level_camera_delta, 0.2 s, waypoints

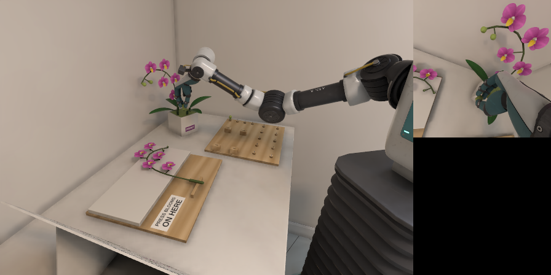R -94 338 956, 2 100 -1, -77 2 64, 5, tips 15 36 124, 24 57 125, 5 57 125, -10 42 56, -22 42 51. Base. Camera 1333, 1 46 89, 100 -2 0

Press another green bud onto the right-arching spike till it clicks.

R500500500500499500495t503524490i497486495m500489495r500500500l501500500 B511507550
